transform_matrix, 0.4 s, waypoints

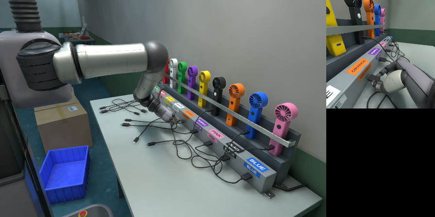R 523 -89 840, 73 -6 -68, -8 -100 -1, 6, tips 14 26 104, 13 51 105, 6 38 53, -8 36 47. Base. Camera 80 -724 1269, 45 78 -43, 87 -49 1
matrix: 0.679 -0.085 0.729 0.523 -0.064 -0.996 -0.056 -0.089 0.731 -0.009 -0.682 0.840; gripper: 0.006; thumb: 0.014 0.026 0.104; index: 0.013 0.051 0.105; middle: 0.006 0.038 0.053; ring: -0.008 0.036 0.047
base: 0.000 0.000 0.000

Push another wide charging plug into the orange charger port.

matrix: 0.679 -0.090 0.728 0.528 -0.077 -0.996 -0.052 -0.090 0.730 -0.020 -0.683 0.841; gripper: 0.000; thumb: 0.016 0.043 0.098; index: 0.016 0.033 0.098; ring: -0.008 0.036 0.046
